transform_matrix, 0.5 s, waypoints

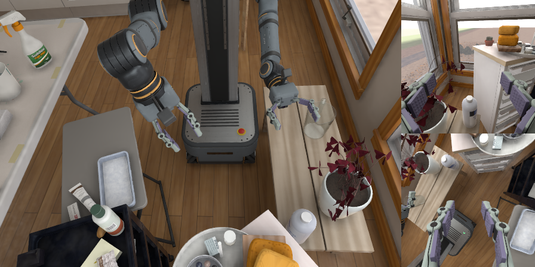R 649 -47 603, 11 35 -93, 51 -82 -25, 48. L 501 255 448, 97 25 -2, 25 -97 0, 106. Camera 999 57 1107, -58 -11 -81, -5 99 -9
right matrix: 0.854 0.509 0.111 0.649 0.446 -0.824 0.348 -0.047 0.268 -0.247 -0.931 0.603; gripper: 0.048
left matrix: 0.017 0.245 0.969 0.501 0.007 -0.969 0.245 0.255 1.000 0.003 -0.018 0.448; gripper: 0.106

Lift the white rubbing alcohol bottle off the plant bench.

right matrix: 0.854 0.509 0.111 0.648 0.446 -0.825 0.348 -0.046 0.269 -0.247 -0.931 0.481
left matrix: 0.017 0.245 0.969 0.501 0.008 -0.970 0.245 0.255 1.000 0.003 -0.019 0.326
